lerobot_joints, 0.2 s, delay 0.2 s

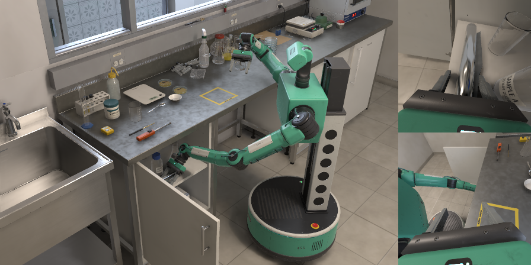R joints 96 78 -50 132 -50 71 -4, 372 -218 1090, 26 72 -64, 93 -35 -2, 84. L joints 53 -3 -67 42 -1 -76 -85, 790 90 533, 55 49 -68, 67 -74 0, 67. Torso joints 443. Camera 611 2112 2155, 0 -84 -54, -100 1 0
{"right_j1.pos": 96.0, "right_j2.pos": 78.3, "right_j3.pos": -50.3, "right_j4.pos": 132.0, "right_j5.pos": -50.1, "right_j6.pos": 71.3, "right_j7.pos": -3.9, "right_grip.pos": 77, "left_j1.pos": 53.3, "left_j2.pos": -2.6, "left_j3.pos": -66.6, "left_j4.pos": 41.6, "left_j5.pos": -0.9, "left_j6.pos": -76.3, "left_j7.pos": -84.9, "left_grip.pos": 61, "t1.pos": 442.6}

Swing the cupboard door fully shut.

{"right_j1.pos": 96.1, "right_j2.pos": 78.2, "right_j3.pos": -50.3, "right_j4.pos": 132.1, "right_j5.pos": -50.1, "right_j6.pos": 71.4, "right_j7.pos": -3.8, "right_grip.pos": 77, "left_j1.pos": 53.0, "left_j2.pos": 1.5, "left_j3.pos": -65.8, "left_j4.pos": 51.3, "left_j5.pos": -0.2, "left_j6.pos": -82.0, "left_j7.pos": -86.6, "left_grip.pos": 61, "t1.pos": 442.7}
